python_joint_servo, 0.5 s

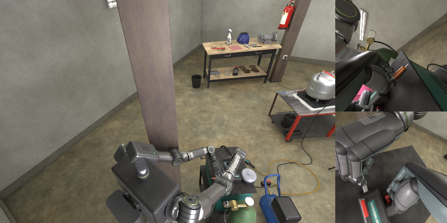R joints 52 9 43 31 -92 -70, 736 -203 34, -16 -30 -94, 15 93 -33, 0, tips 25 53 95, 21 54 147, 7 52 89, -12 47 79, -26 46 71. L joints 54 -13 31 55 -85 -126, 625 -182 34, 10 -45 -89, 72 65 -25, 7, tips 18 -42 148, 26 -67 150, 5 -66 149, -15 -61 145, -33 -63 130. Torso joints 899. Camera -160 -477 1447, 52 57 -64, 68 -72 -9
right.servo_j([0.902, 0.162, 0.746, 0.538, -1.609, -1.223])
right.gripper.move(0.000)
right.move_thumb(0.025, 0.053, 0.095)
right.move_index(0.021, 0.054, 0.147)
right.move_middle(0.007, 0.052, 0.089)
right.move_ring(-0.012, 0.047, 0.079)
right.move_little(-0.026, 0.046, 0.071)
left.servo_j([0.935, -0.234, 0.541, 0.952, -1.492, -2.194])
left.gripper.move(0.007)
left.move_thumb(0.018, -0.042, 0.148)
left.move_index(0.026, -0.067, 0.150)
left.move_middle(0.005, -0.066, 0.149)
left.move_ring(-0.015, -0.061, 0.145)
left.move_little(-0.033, -0.063, 0.130)
torso.move(0.899)

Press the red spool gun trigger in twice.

right.servo_j([0.886, 0.151, 0.781, 0.530, -1.625, -1.208])
right.move_index(0.021, 0.056, 0.148)
right.move_little(-0.026, 0.046, 0.072)
left.servo_j([0.938, -0.235, 0.532, 0.953, -1.489, -2.198])
left.gripper.move(0.000)
left.move_thumb(0.020, -0.055, 0.144)
left.move_index(0.025, -0.059, 0.147)
left.move_middle(0.005, -0.063, 0.148)
left.move_ring(-0.015, -0.062, 0.145)
